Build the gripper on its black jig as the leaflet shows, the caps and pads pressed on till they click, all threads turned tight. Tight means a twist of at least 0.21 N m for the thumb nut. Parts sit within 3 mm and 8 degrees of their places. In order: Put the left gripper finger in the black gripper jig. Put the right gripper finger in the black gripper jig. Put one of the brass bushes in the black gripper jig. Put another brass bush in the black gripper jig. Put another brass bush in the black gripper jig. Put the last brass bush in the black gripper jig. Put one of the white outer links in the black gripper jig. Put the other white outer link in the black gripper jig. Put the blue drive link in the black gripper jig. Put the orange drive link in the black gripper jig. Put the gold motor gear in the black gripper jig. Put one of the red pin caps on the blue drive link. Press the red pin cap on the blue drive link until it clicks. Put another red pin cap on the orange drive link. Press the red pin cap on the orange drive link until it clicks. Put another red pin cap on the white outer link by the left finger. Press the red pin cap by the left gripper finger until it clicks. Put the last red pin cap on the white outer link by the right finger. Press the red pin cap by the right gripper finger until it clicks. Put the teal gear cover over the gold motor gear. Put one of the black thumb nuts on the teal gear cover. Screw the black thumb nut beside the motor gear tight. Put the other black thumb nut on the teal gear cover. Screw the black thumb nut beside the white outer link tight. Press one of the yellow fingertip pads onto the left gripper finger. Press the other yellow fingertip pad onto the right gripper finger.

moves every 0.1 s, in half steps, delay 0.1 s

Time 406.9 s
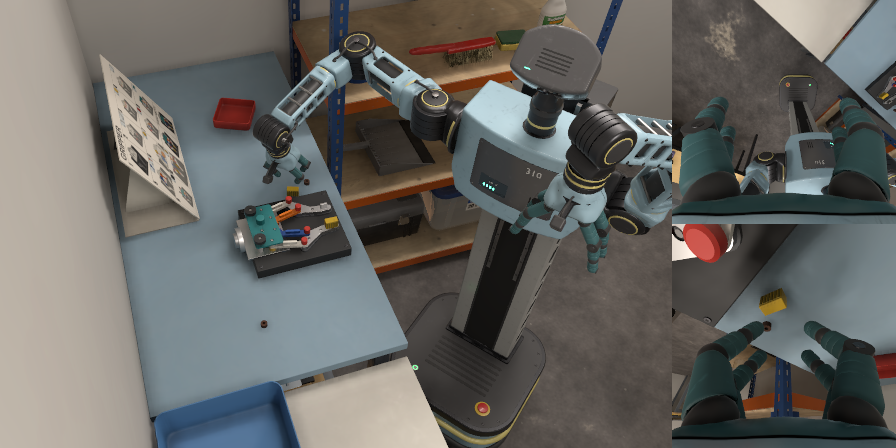C549 R478825575511592537404500530041t519472632i519529631m481528631r481472631e522755609 L594709424500600500418500558112t519566631i519434631m481434631r481566631e653693455

R511504496503444498500
R508504498502462499500
R506502499502478499500
hold
hold
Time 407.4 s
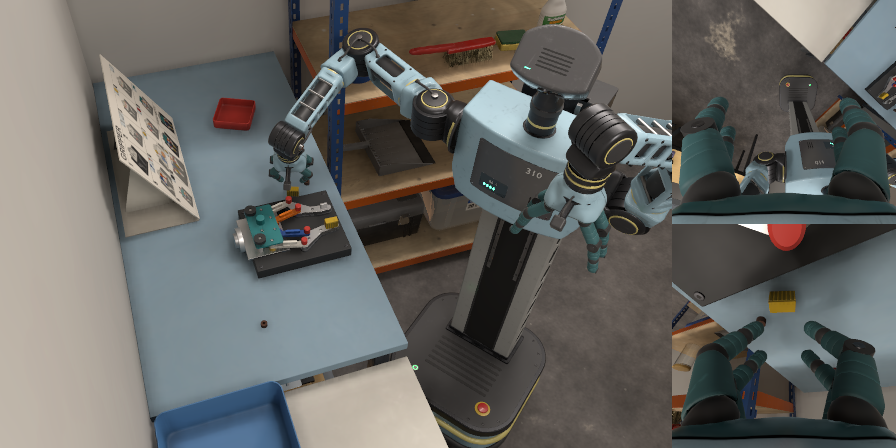C549 R479826574501591541400500502041t519472632i519529631m481528631r481472631e524754610 L594709425500600500418500558112t519566631i519434631m481434631r481566631e653692455

hold
hold
R503504501499500503500
R503510501499498503500
R504520500501496502500
R504530500500494500500
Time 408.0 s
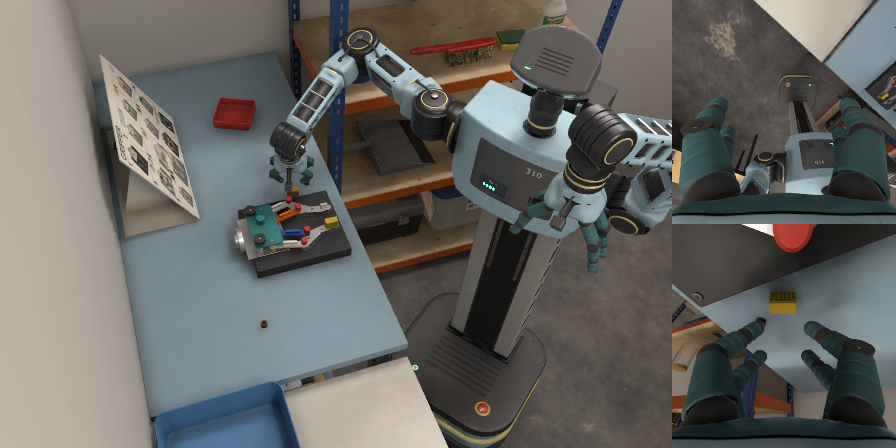C549 R479827574500591541400500501041t519472632i519529631m481528631r481472631e524754610 L594709425500600500418500558112t519566631i519434631m481434631r481566631e653692455

R503536498
R504536500
R503532501
R503526501t500506500i500494500m500494500r500506500
R503518501
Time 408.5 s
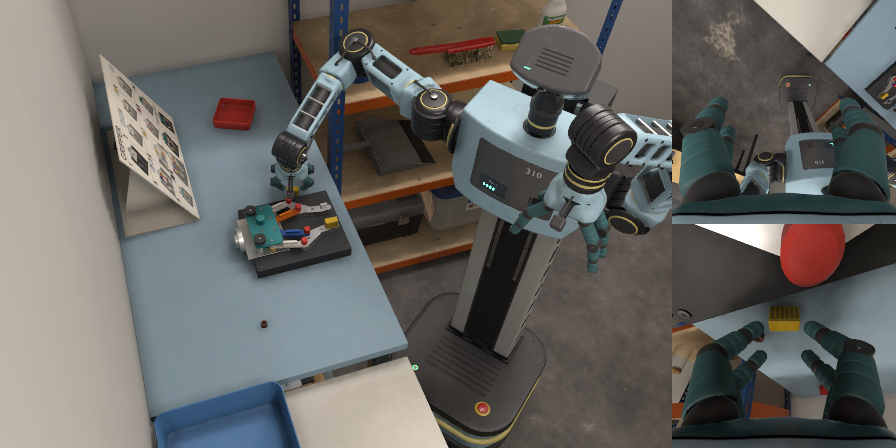C549 R479834574500591541400500499038t519473632i519528631m481527631r481473631e521754608 L594709425500600500418500558112t519566631i519434631m481434631r481566631e653692455

R503512501t500507500i500494500m500494500
Rt500507500i500494500m500494500r500506500
Rt500502500i500499500m500494500r500505500
Rt500501499m500494500r500506500
Rm500494500r500506500
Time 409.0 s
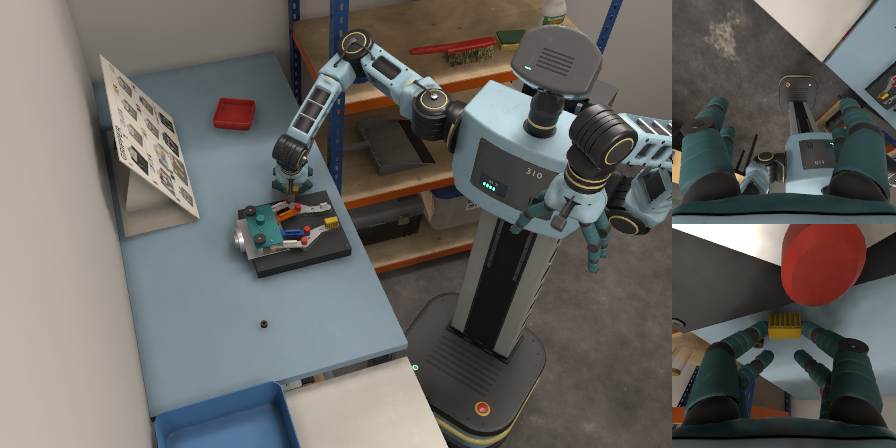C549 R479836574500591541400500499029t519478632i519524632m481518631r481481631e521754608 L595709424500600500418500558112t519566631i519434631m481434631r481566631e653692455

Rm500494500r500506500
Rm500494500r500506500
Rm500494500r500506500
Rm500494500r500506500
Rm500494500r500506500
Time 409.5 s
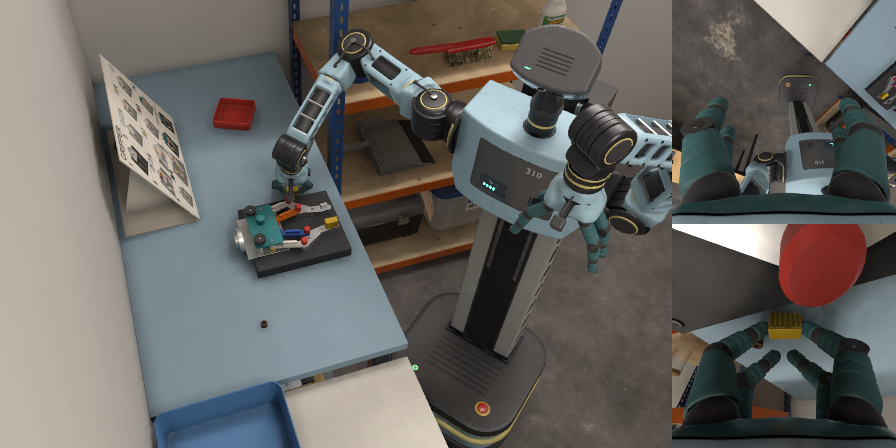C549 R479836574500591541400500499030t519478631i519524632m481509632r481490631e521754608 L594709425500600500418500558112t519566631i519434631m481434631r481566631e653692455

Rm500495500r500506500
Rt500509497i500485495m500488494r500511494
Rt500518493i500473489m500477485r500522486
Rt500524489i500464481m500469476r500530477
Rt500523490i500465482m500471478r500529479
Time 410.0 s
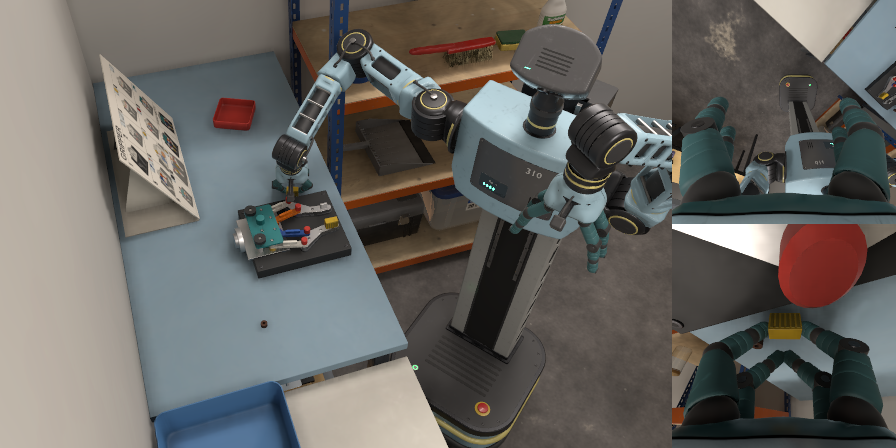C549 R479836574500591541400500499026t519481630i519522631m481504630r481495630e521754608 L594709425500600500418500558112t519566631i519434631m481434631r481566631e653692455

R502494499i500464482m500471479r500529479
R502490499e503506505
R502482499501508502500
R504474500501526502500
R503470498500550500500
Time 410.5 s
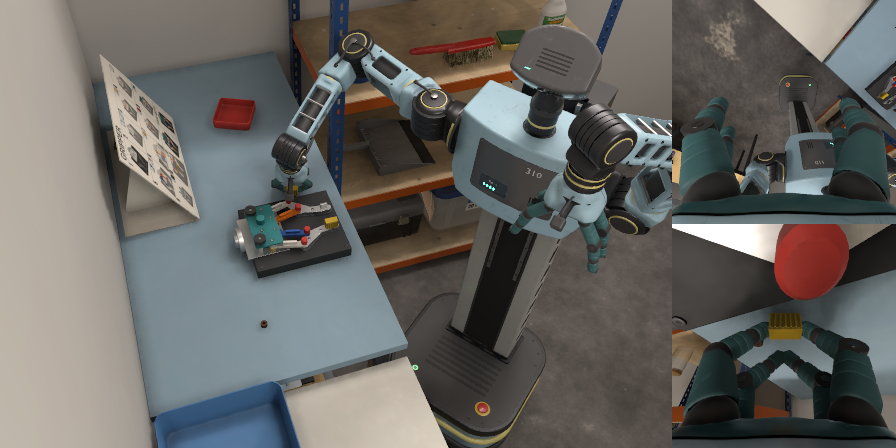C549 R479834574501591541400500503025t519481630i519522631m481504630r481495630e521754608 L594709425500600500418500558112t519566631i519434631m481434631r481566631e653692455

R503474498498576501500
R504480495500592500500e487512489
R505482493500602500500e488514491
R508482489500606500500
R511480487500608500500
